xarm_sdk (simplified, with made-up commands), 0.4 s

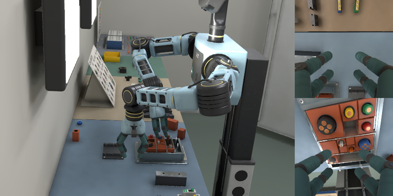R 240 6 990, -27 6 -96, -17 -99 -2, 45, tips 19 -28 131, 19 33 131, -19 28 131, -19 -28 131. L 380 296 1050, 0 0 -100, 100 -1 0, 38, tips 19 27 131, 19 -27 132, -19 -27 131, -19 26 131. Base. Camera 436 1491 1722, -8 -93 -36, -100 6 6
right.set_servo_cartesian([239.6, 5.7, 990.2, -178.9, 16.0, -9.2])
right.set_gripper_position(343)
right.move_thumb(18.7, -28.4, 131.1)
right.move_index(18.6, 32.9, 131.2)
right.move_middle(-18.6, 27.6, 130.8)
right.move_ring(-18.6, -28.4, 130.9)
left.set_servo_cartesian([380.0, 296.3, 1049.8, -179.9, -0.3, 89.4])
left.set_gripper_position(291)
left.move_thumb(18.6, 27.1, 131.3)
left.move_index(18.6, -27.4, 131.6)
left.move_middle(-18.6, -26.7, 130.9)
left.move_ring(-18.6, 26.1, 131.2)
base.move(0.0, 0.0, 0.0)

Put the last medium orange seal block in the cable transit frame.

right.set_servo_cartesian([317.8, -16.1, 991.8, -179.3, 17.9, -43.9])
right.set_gripper_position(325)
right.move_thumb(18.7, -28.5, 131.0)
right.move_index(18.6, 29.3, 131.2)
right.move_middle(-18.6, 28.1, 131.0)
right.move_ring(-18.6, -28.8, 131.0)
left.set_servo_cartesian([380.3, 295.9, 1049.8, -179.9, -0.3, 89.4])
left.set_gripper_position(288)
left.move_thumb(18.6, 27.0, 131.3)
left.move_index(18.6, -27.0, 131.6)
left.move_middle(-18.6, -26.6, 131.0)
left.move_ring(-18.6, 25.7, 130.7)
base.move(0.1, 0.0, 0.0)
